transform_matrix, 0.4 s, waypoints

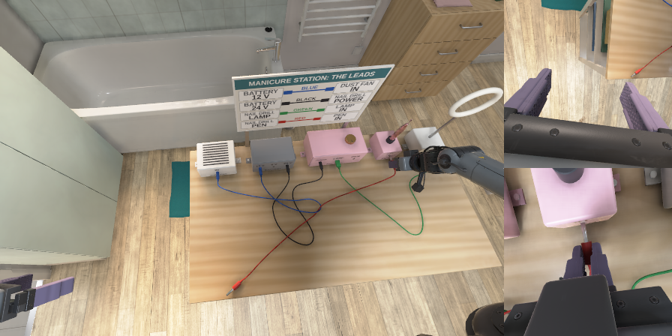R 397 -685 889, 37 -9 -92, -23 -97 0, 13. L 328 376 1215, 16 -27 -95, -37 -91 20, 94. Base. Head -19 66. Camera 216 -20 1726, 38 -13 -91, -33 -94 0
right matrix: 0.899 -0.230 0.373 0.397 -0.211 -0.973 -0.090 -0.685 0.383 0.002 -0.924 0.889; gripper: 0.013
left matrix: 0.917 -0.366 0.160 0.328 -0.315 -0.909 -0.274 0.376 0.246 0.201 -0.948 1.215; gripper: 0.094
base: 0.000 0.000 0.000
head: -0.334 1.151

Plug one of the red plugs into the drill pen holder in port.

right matrix: 0.898 -0.228 0.377 0.401 -0.209 -0.974 -0.089 -0.685 0.387 0.001 -0.922 0.890; gripper: 0.000
left matrix: 0.917 -0.366 0.160 0.328 -0.315 -0.908 -0.274 0.376 0.246 0.201 -0.948 1.215
